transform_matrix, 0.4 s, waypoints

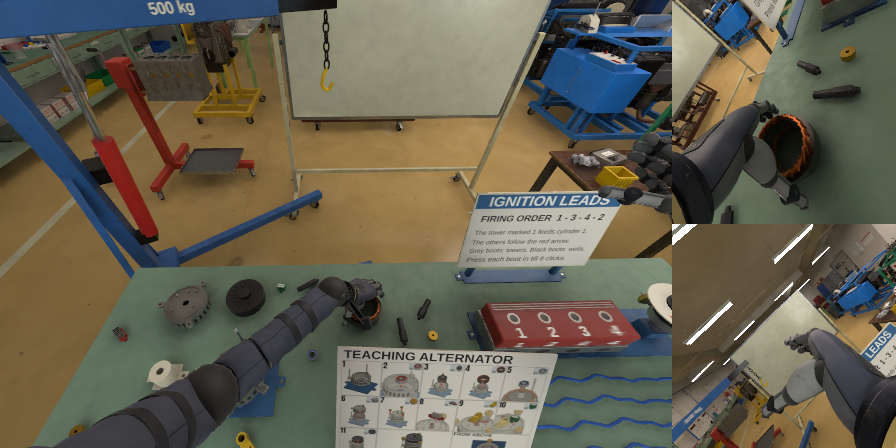R 419 -407 1401, 77 63 6, 60 -76 25, 96, tips 15 -12 123, 21 106 124, 4 106 125, -13 107 122, -28 104 102. L 507 -99 838, -1 0 -100, -61 79 0, 96, tips 15 27 114, 21 -121 115, 4 -121 116, -12 -121 113, -28 -118 92. Base. Camera 131 -4 1603, 69 -2 -72, -3 -100 0
right matrix: -0.209 0.599 0.773 0.419 0.157 -0.759 0.631 -0.407 0.965 0.253 0.064 1.401; gripper: 0.096; thumb: 0.015 -0.012 0.123; index: 0.021 0.106 0.124; middle: 0.004 0.106 0.125; ring: -0.013 0.107 0.122; little: -0.028 0.104 0.102
left matrix: -0.794 -0.608 -0.006 0.507 -0.608 0.794 -0.005 -0.099 0.008 0.000 -1.000 0.838; gripper: 0.096; thumb: 0.015 0.027 0.114; index: 0.021 -0.121 0.115; middle: 0.004 -0.121 0.116; ring: -0.012 -0.121 0.113; little: -0.028 -0.118 0.092
base: 0.000 0.000 0.000

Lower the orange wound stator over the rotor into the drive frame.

right matrix: -0.210 0.599 0.773 0.419 0.157 -0.759 0.632 -0.407 0.965 0.254 0.065 1.401
left matrix: -0.793 -0.609 -0.004 0.507 -0.609 0.793 -0.005 -0.098 0.006 -0.001 -1.000 0.830; thumb: 0.015 0.027 0.115; index: 0.021 -0.120 0.114; middle: 0.004 -0.120 0.116
